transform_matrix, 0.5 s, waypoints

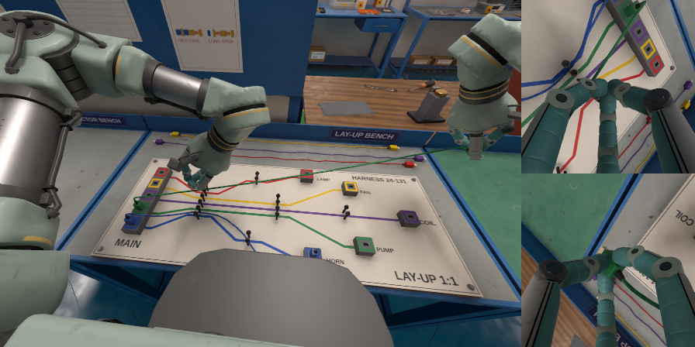R 491 -444 1040, 0 -56 -83, 0 83 -56, 9, tips 0 -8 144, 14 5 146, -14 5 146. L 393 205 970, -2 59 -80, 9 80 59, 0, tips 0 7 147, 7 -4 147, -6 -4 148. Base. Camera 104 7 1341, 66 7 -75, 10 -99 0
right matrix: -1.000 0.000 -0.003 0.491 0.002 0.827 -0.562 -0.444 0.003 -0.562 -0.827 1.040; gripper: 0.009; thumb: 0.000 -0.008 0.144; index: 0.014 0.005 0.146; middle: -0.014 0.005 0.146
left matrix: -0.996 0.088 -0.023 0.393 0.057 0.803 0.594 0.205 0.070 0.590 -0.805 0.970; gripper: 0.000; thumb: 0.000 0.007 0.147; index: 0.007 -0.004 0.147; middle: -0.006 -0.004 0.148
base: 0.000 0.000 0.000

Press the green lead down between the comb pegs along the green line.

right matrix: -1.000 0.001 -0.004 0.491 0.003 0.827 -0.563 -0.445 0.003 -0.563 -0.827 1.041; gripper: 0.000; thumb: 0.000 -0.004 0.142; index: -0.007 -0.001 0.134; middle: 0.006 0.000 0.135
left matrix: -0.988 -0.150 -0.026 0.391 -0.131 0.751 0.647 0.175 -0.078 0.643 -0.762 0.925; thumb: 0.000 0.002 0.145; index: 0.002 -0.001 0.144; middle: -0.001 0.000 0.145
